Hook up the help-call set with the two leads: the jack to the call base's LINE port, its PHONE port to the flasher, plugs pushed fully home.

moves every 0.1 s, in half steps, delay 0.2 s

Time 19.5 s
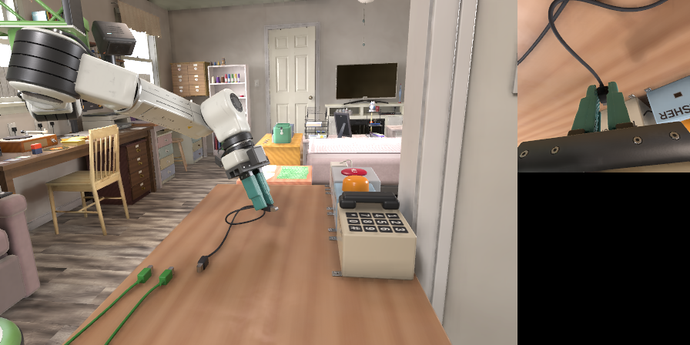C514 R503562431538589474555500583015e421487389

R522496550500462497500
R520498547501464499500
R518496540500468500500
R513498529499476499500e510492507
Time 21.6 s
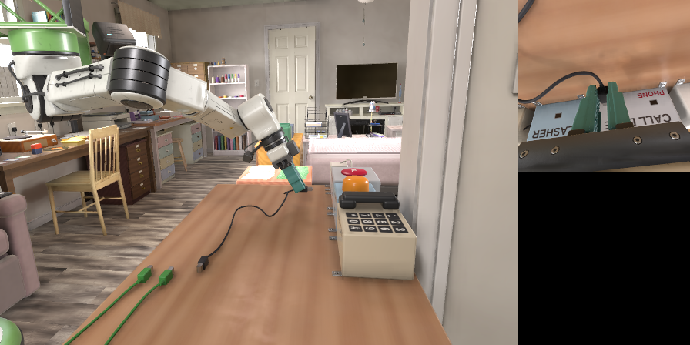C514 R528568473546588492516500599015e449495413

R513506499
hold
R500498500
hold
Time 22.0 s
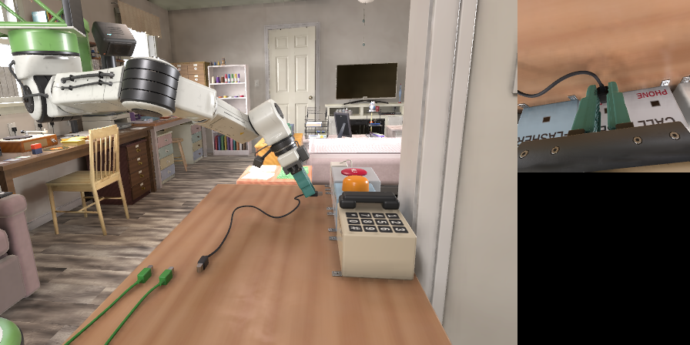C514 R533570473547588492516500599015e450497415

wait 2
R507500496
R516498493
R519498494
R519498496
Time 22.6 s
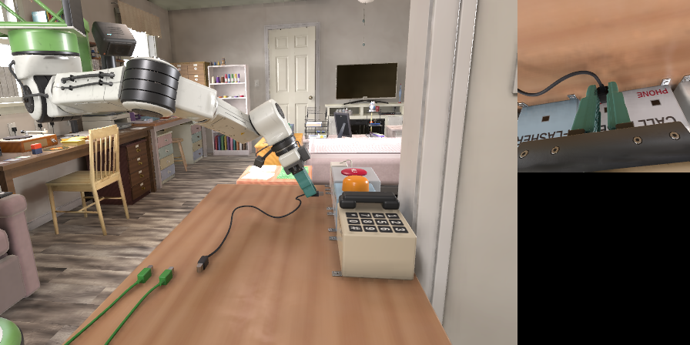C514 R534570472547588492516500599015e451498415

R519500496e507494510
R519500496
R519498496
R517500498
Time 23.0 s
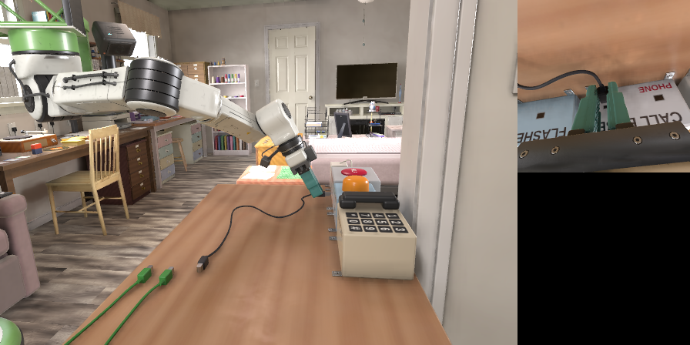C514 R538570471547588492516500599015e452497417

R519500496
R523500495500500497500
hold
R516500496
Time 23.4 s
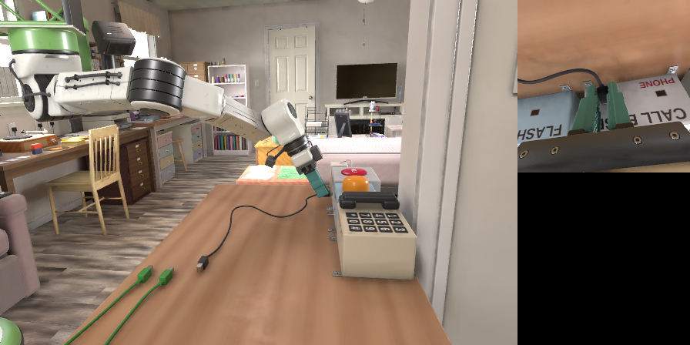C514 R541570471546588492516500599015e453498419

hold
hold
R519500496
R526500495499500493500
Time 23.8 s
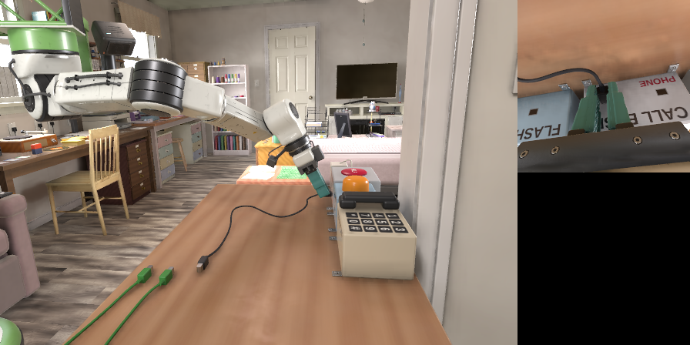C514 R542570471546588493516500599015e453498419

R523500495
hold
hold
R519500496
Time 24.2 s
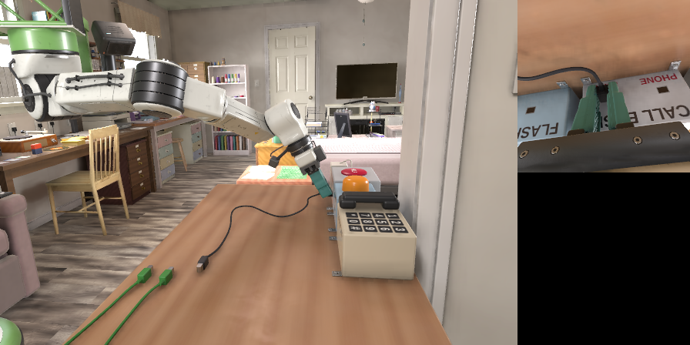C514 R543570471547588492516500599015e453498419

R521500496
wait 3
R509500497500500497500
R501500499500500500510
R500500500500500500506
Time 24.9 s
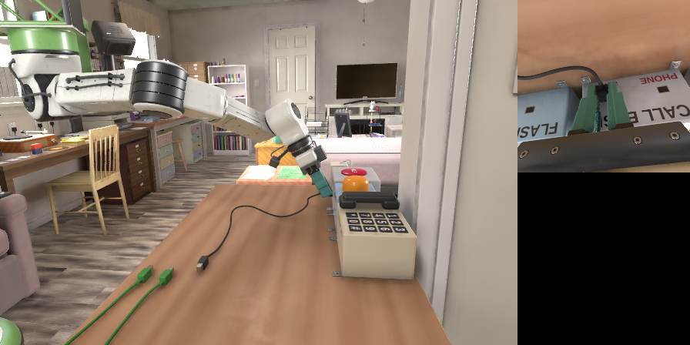C514 R544570471547588492516500599015e454498420

hold
hold
hold
hold
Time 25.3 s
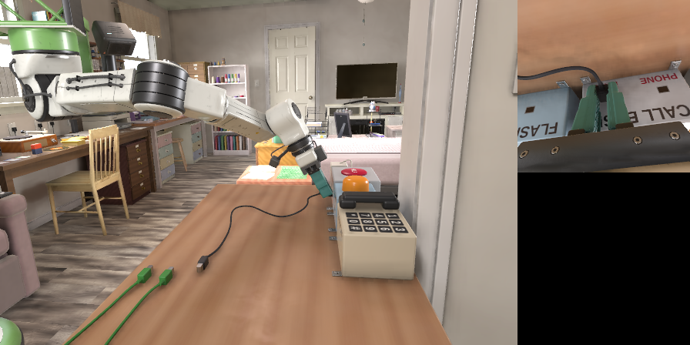C514 R544570471547588493515500599021e454499420

hold
R496498498500500503500
R493496498501500507500
R493496501503500509500
R491496503501500507500
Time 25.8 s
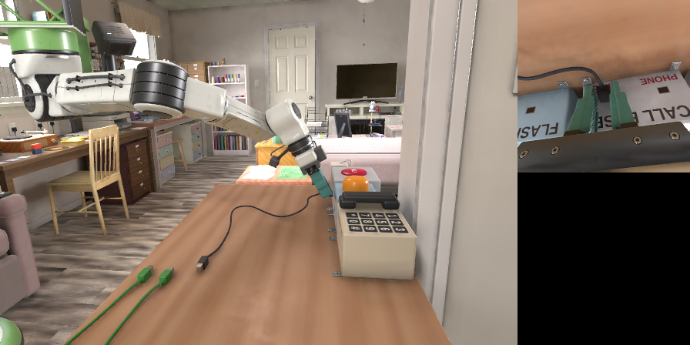C514 R543570470545589493516500599021e454498420

hold
hold
R500500500501500501500
R500500500501500501479e500494500
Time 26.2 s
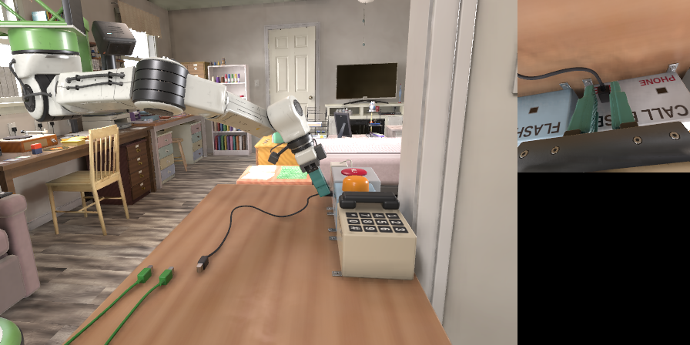C514 R542569471542591493516500599021e454497420

Re500494500
hold
hold
hold
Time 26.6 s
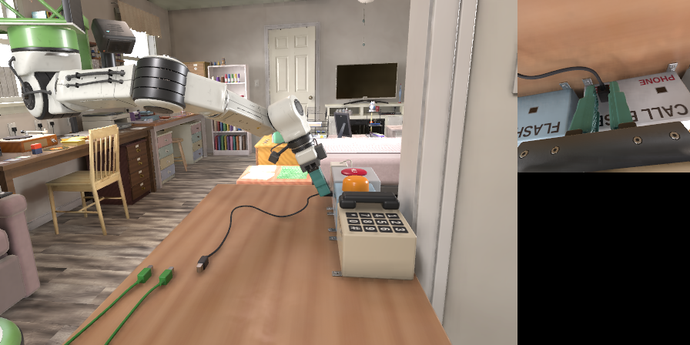C514 R542569471541591494516500599015e454497420

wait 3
R511502498497500497500
R521504494497500494500
R523504495
hold
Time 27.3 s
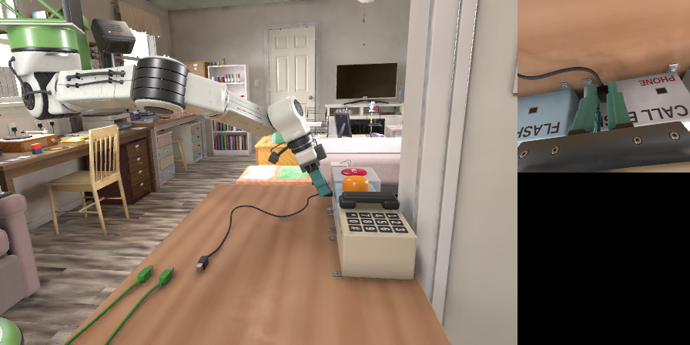C514 R542570471542591493516501599015e454497421

R516502496
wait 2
R519502496
R520502495
hold
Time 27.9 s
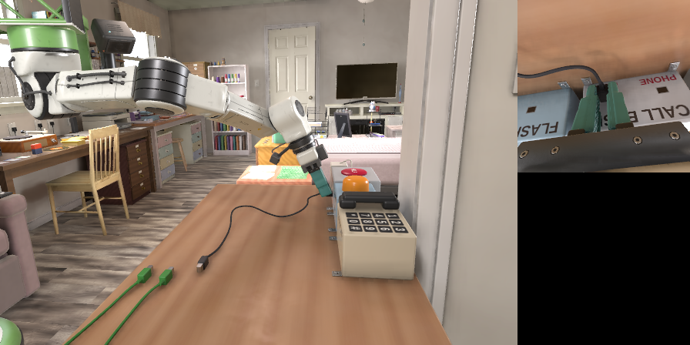C514 R543570471542591493515501599015e454497421

R517500495
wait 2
R520500495
hold
R521500494
hold
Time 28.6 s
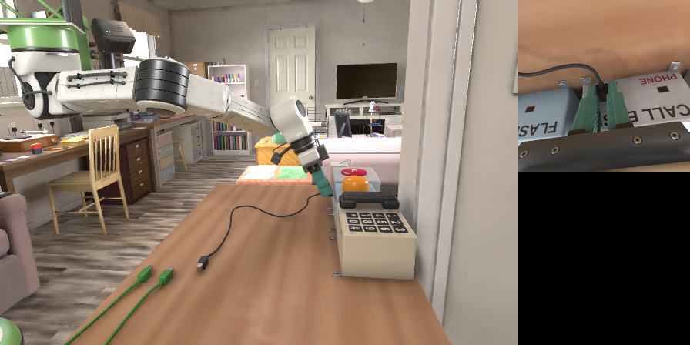C514 R544570471541591493515501599015e455497421

hold
R511500498500500497500
R501500499500500500510
R499500499500500500505
hold
R501500499499500499500
R499500501
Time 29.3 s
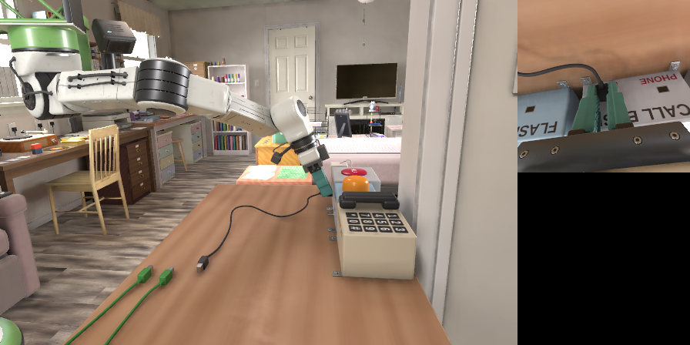C514 R543570470541591493516501599022e455497421

R486500502
R470502503e489492483
R466504505
R470506506501500499500
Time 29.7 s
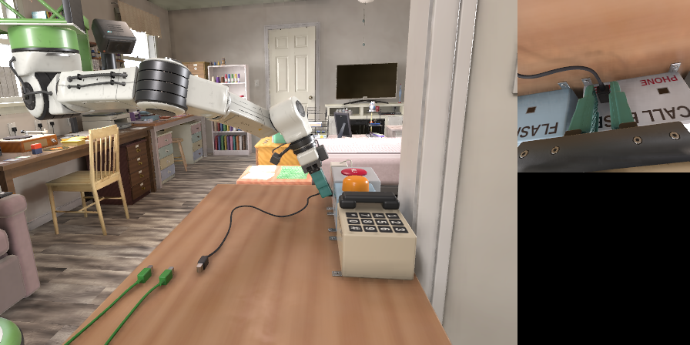C514 R540570471541591493516501599020e453497419

R481504504
hold
hold
R500500500500500500490
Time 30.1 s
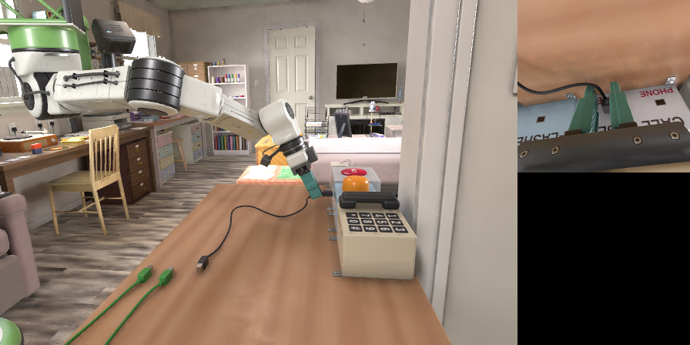C514 R536571471542590493515500599020e452497417

hold
hold
hold
hold
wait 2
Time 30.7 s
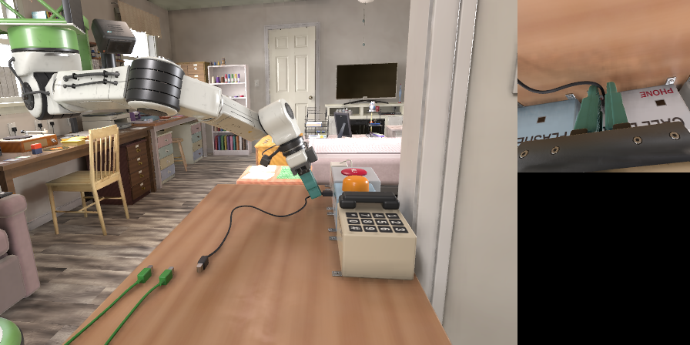C514 R536571471542590493515500599010e452497417

R503500500
R506500500
hold
hold
R500498500
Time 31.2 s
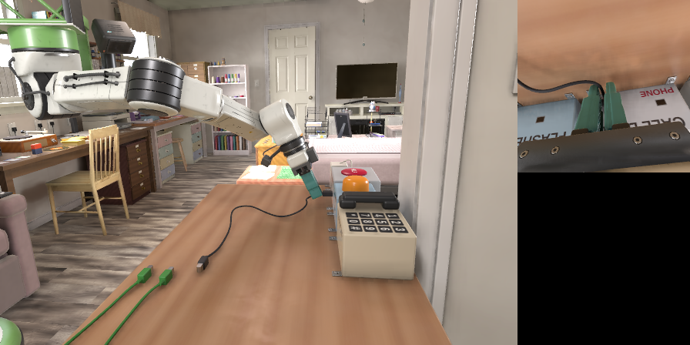C514 R537571471542590493516500599010e452497418

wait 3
R511500498
R521502496499500496500
R523500495
hold
hold
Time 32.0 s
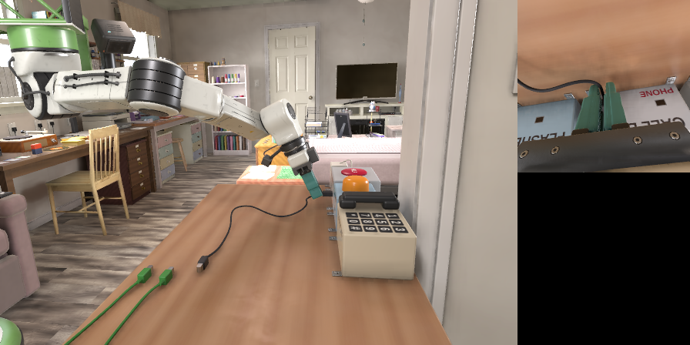C514 R537572472542590493515501599009e452498418

R509500497500500497500
R499500499499500499509
R497500500
hold
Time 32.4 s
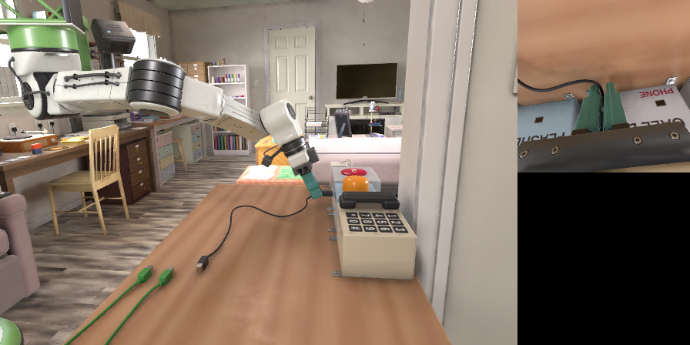C514 R537572472541591493515501599010e453498418

hold
hold
hold
hold
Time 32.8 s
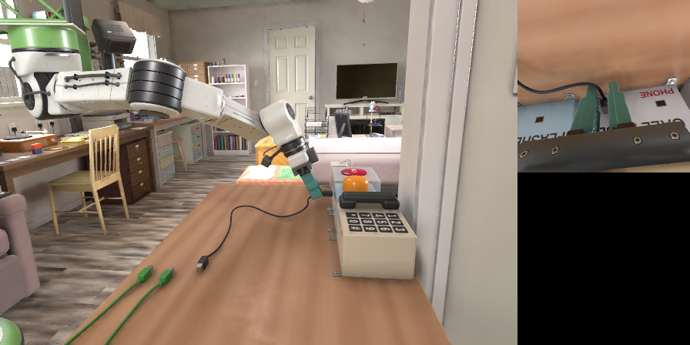C514 R537572471542590492515501599018e453498418

hold
R499488501500504500500
R497472500499510501500e503474506
R492450491497518503500e503456509
R485440478496526504500
R468452456496532504500
